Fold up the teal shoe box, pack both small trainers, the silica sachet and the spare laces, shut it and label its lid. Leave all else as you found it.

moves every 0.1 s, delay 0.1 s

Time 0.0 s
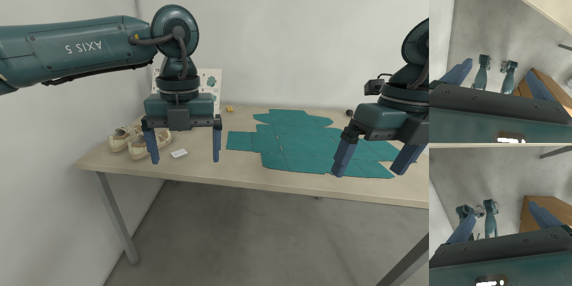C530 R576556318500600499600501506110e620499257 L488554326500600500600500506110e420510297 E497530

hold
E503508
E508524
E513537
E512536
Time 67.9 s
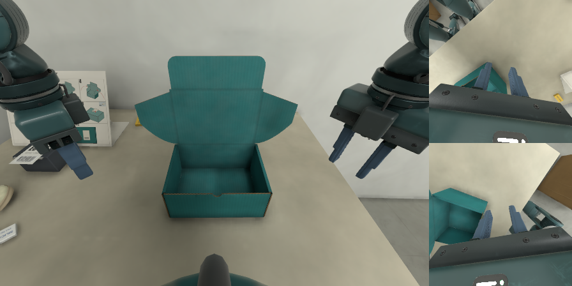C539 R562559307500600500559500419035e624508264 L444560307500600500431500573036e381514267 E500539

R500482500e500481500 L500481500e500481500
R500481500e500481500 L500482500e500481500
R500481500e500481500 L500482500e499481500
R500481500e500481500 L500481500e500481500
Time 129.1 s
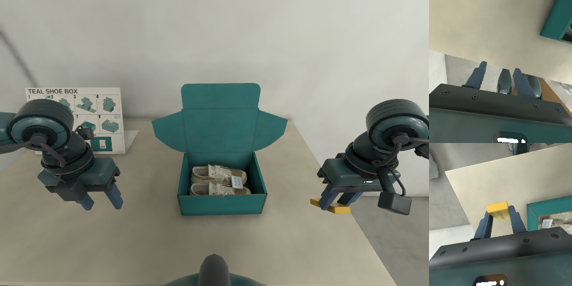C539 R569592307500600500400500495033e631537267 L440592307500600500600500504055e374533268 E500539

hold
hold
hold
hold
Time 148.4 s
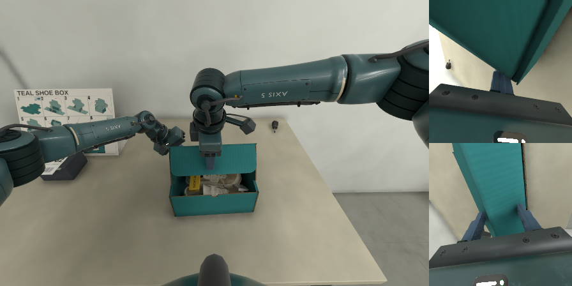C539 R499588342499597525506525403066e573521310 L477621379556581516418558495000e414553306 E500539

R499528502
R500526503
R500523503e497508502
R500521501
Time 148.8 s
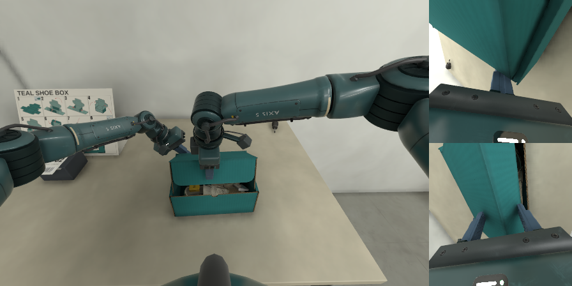C539 R499598342498597525507525403066e571527312 L477621379556581516418558495000e414553307 E500539

R500518499
R501518497
R501517495
R501515494
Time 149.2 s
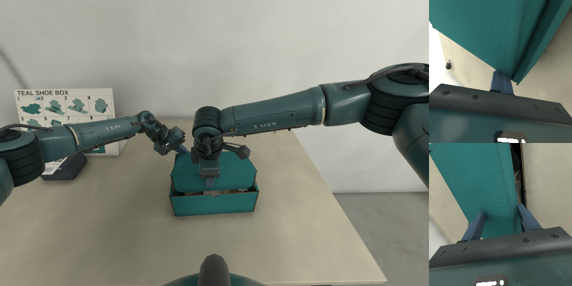C539 R499605341498597526507526404067e571529313 L477621379556581516418558495000e414553307 E500539

R501510496
R501505498499501500500
hold
hold
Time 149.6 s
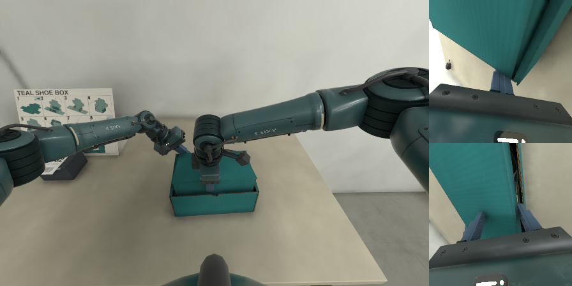C539 R499608340498596527506527404067e571530313 L477621379556581516418558495000e414553306 E500539

R501506498499500500540
R501510498499500500540
R501514498499501500540
R500516501499501500533
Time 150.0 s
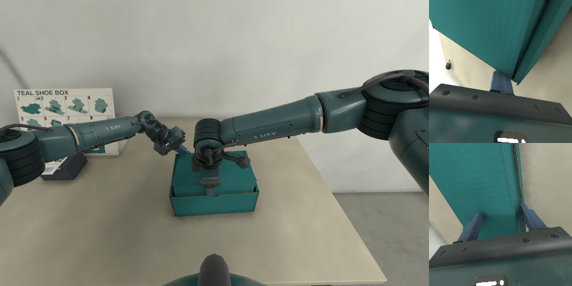C539 R499610339498596527506527404082e571531313 L477621379556581516418558495000e414553306 E500539

R500517500
R500524498
R500528500
R500531502
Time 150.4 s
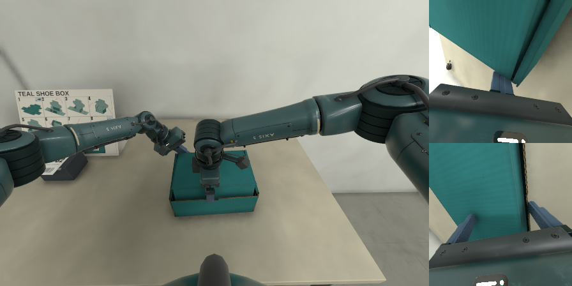C539 R499611339498597523506523403108e570533314 L477621379556581516418558495000e414553307 E500539

R500531502
R499502503500500500500 L499503502
hold
hold
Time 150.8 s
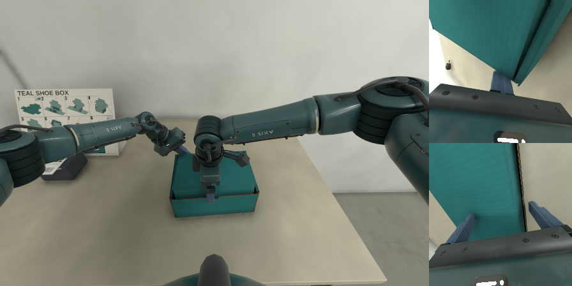C539 R499611339498598518506519402110e570533313 L478621379556581516418558494000e414553306 E500539

R500499499
hold
R500498501
R500494500
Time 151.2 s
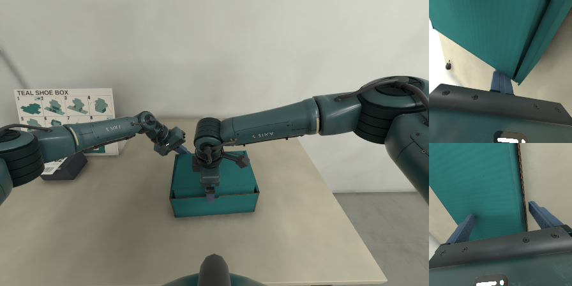C539 R499611339498598522506522403110e570534313 L478621379556581516418558495000e414553306 E500539

R500491500 L500500500
R500490500
R500493500
R500497500
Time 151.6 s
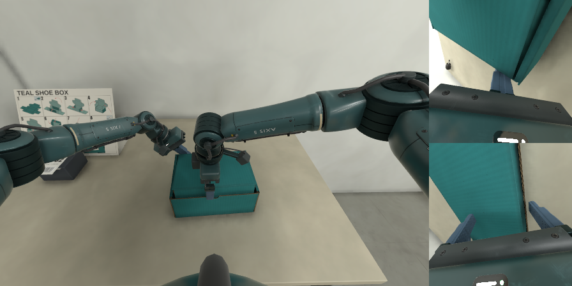C539 R499608339498597522506522403110e571532313 L478621379556581516418558494000e414553306 E500539

hold
R500500500
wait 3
R501500500
hold
hold
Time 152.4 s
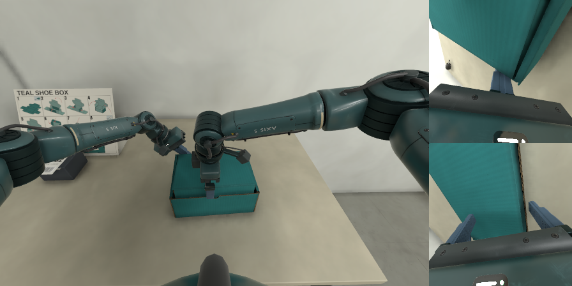C539 R499607339498597522506522403110e571531313 L478621379556581516418558495000e414553306 E500539

R500501500
hold
R500500500
R500497503499499499500
R500494506498499499500
R500495508
R500498508500499500500
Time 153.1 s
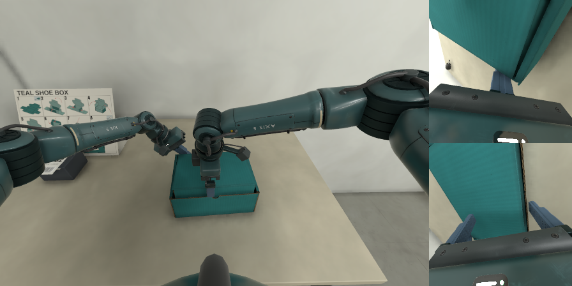C539 R499606340499598521507521402110e571531313 L478621379556581516418558495000e414553306 E500539

R499497506
R499493504500500500500
R500489504
R500486505
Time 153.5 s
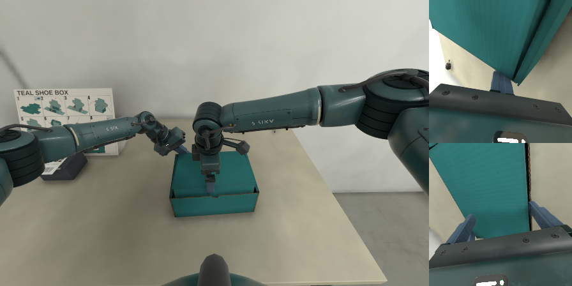C539 R499604343498598520508520402110e570531313 L478621379556581516418558495000e414553306 E500539

R500483506
R499480507
R499478509
R499477510
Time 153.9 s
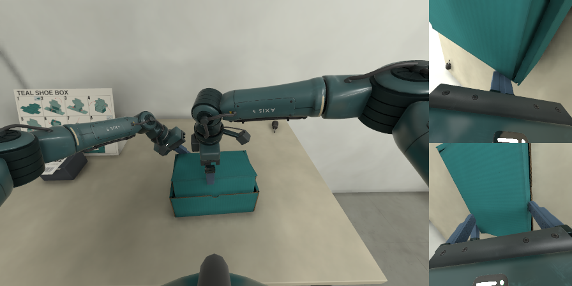C539 R499597345499598520508520402110e570528312 L477621379556581516418558495000e414553306 E500539

R499476512
R498477514
R498478517
R498479518
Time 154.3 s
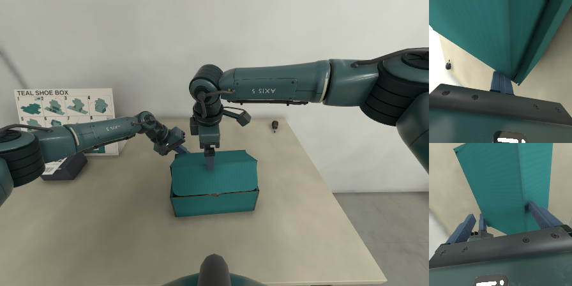C539 R498587349499598519508519402110e569524312 L477621379556581516418558495000e414553306 E500539

R498481518
R499485516
R499491511
hold
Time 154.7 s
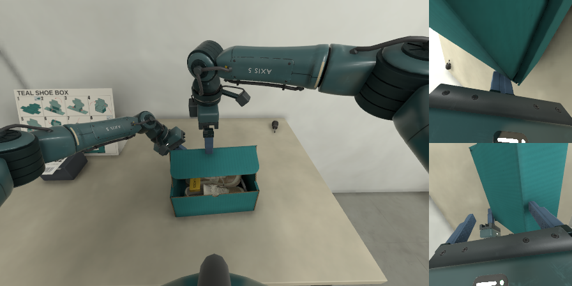C539 R498578356499598519508519402110e566521311 L477621379556581516418558495000e414553306 E500539

hold
hold
R502492497501501500460 L492495501500500500522
R506483492502502501460 L482488502
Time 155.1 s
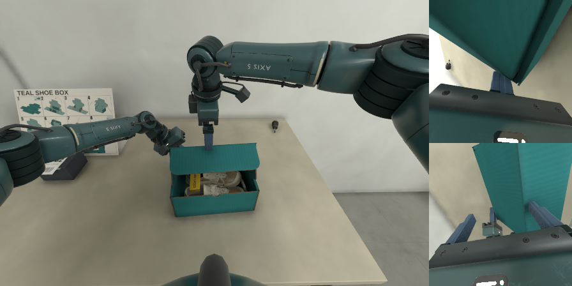C539 R498577357499598520508520402110e566521311 L477621379556581516418558495000e414553306 E500539

R520483486504507503460 L470480504
R536488482506513505460e547486487 L464477502
R549493480507517507460e560488480 L464478494500500501500
R554494479508519508465 L468482482500500502500
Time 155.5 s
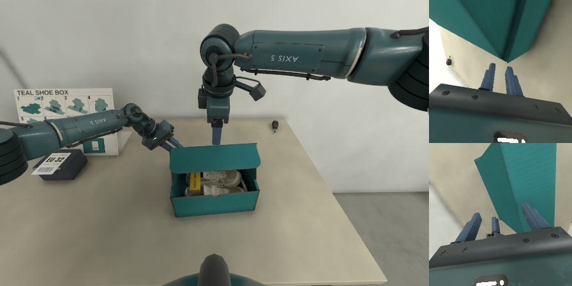C539 R506571352497597526497526403079e578516308 L466614380556581516418558495022e408550304 E500539

R555495478508519508500 L472487468500499504500
R555496479508519508500 L475489459500499505500
R552498480508520509500 L478491454500500505500
R547502481508521509500 L480492453500500505500
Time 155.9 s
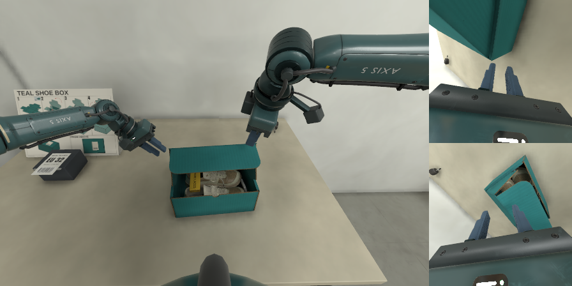C539 R530569342494592539467535412044e604515295 L453608368552584517416553494022e393543293 E500539

R535512484508521511500 L485492454500499505500
R523521487509522513500 L490492454500499505500
R510532491510523516500e514521489 L498492454500500505500e483490470
R500539494511524518500e505522500 L505492454500500505500
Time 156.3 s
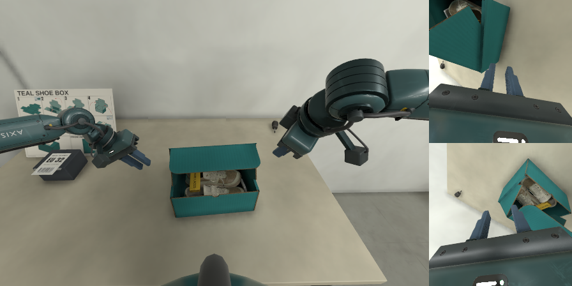C539 R545573335493585552435536433044e621523282 L447604347545587518412547493022e380538277 E500539

R494542495511524519500 L513492455500500506500
R491540496511524519500 L518491455500499506500
R486534500511521518500 L521491456500499505500
R480527506510518518500 L521492457499500504500
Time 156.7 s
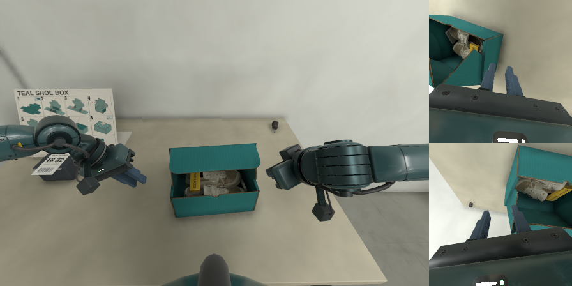C539 R544591332493573568409523466044e621534285 L452599328538590519409540493022e375535268 E500539

R479520509508514516500 L518494466499500504500
R482515508507511513500 L513495476
R489508505504506508500 L507497487500500501500
hold
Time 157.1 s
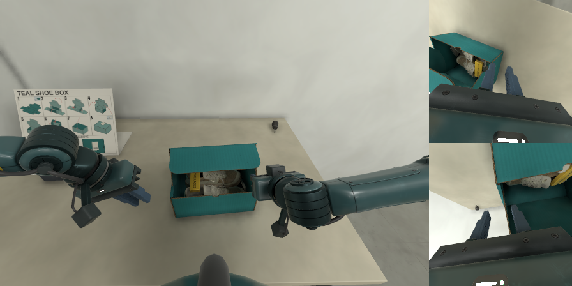C539 R535600335493563578401503489044e612547294 L459596313533592519407535492022e375534267 E500539

hold
hold
hold
R499506506e496498503
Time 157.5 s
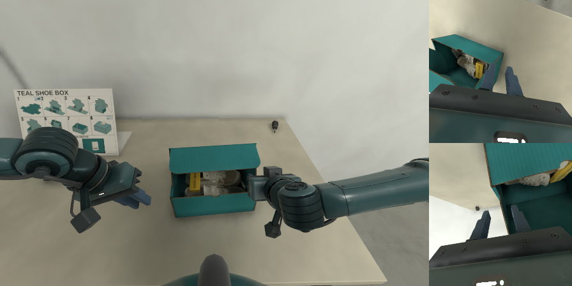C539 R534601335493562579400500491044e611549295 L460596312533592519407535492022e375534268 E500539

R498512513501499499500e492493507
R496515516501498499500e487482512
R497514515e483473514 Le500501500
R499508509e488480509 Le502497501
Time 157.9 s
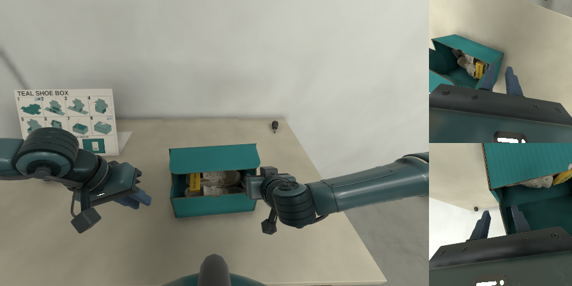C539 R533606340492561579401501489044e608545297 L460596312533593519407535492022e375534268 E500539

hold
hold
hold
R500500500500500500460
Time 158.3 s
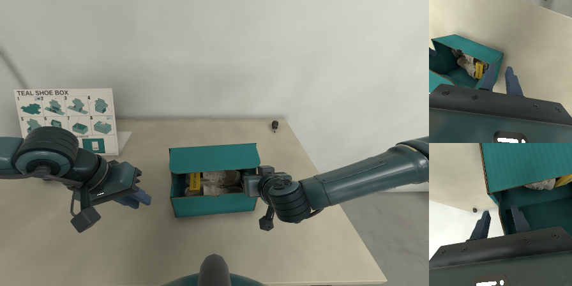C539 R533607342492561579401501489044e605540300 L460596312533593519406535492022e375532268 E500539

R500501500500500500460
R500500500500500500460
R500500500500500500466
hold
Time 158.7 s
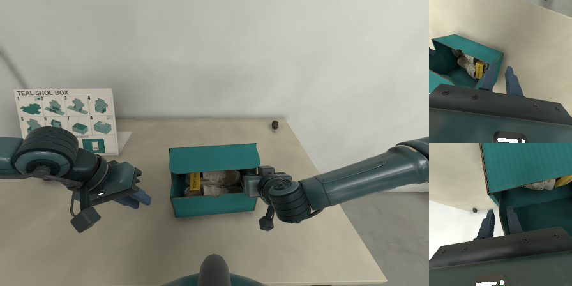C539 R533607342492561579401501489021e605540300 L460596312533593519407535492022e375532268 E500539

hold
hold
hold
R500499501498500500500
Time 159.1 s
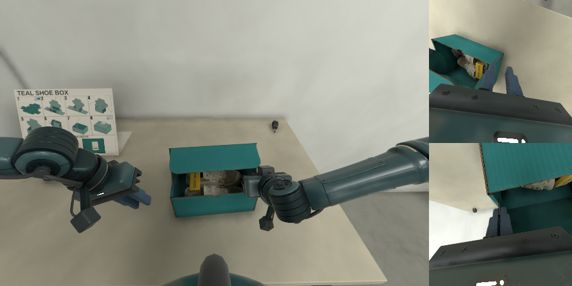C539 R533607342492561579401501489002e605540300 L460596312533593519407535492022e376532268 E500539

R498491503492502500500
R497483505485504501500
R496477508481504501500
R497475510480504500500e493468499
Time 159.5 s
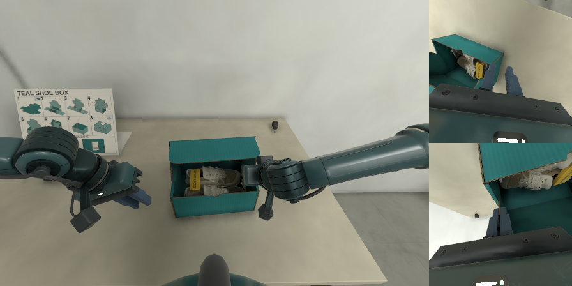C539 R532602343494573568400499491002e605535300 L460596312533593519407535492022e376532268 E500539

R497475512480503499500
R498474513480502499500
R499476514481499498500
R501479516482496498500
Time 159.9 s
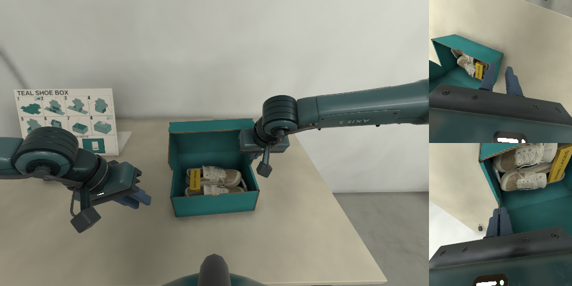C539 R531591349497591541400499495002e602523299 L460596312533593519407535492022e376532268 E500539

R505483515485490498500
R509487514488485498500
R513490512492482499500
R514493512494481500500
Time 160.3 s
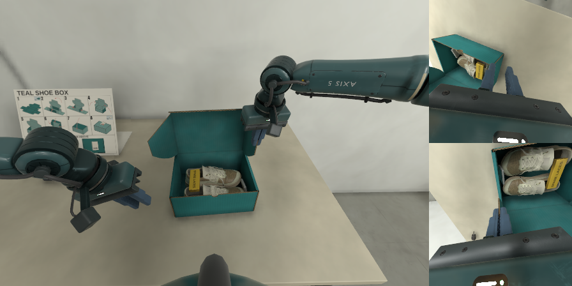C539 R534585356496598518403500477002e597521302 L460596312533593519407535492022e375532268 E500539

R515495512496480500500
R515496512497479501500
R515497511498478502500
R514498511500478502500
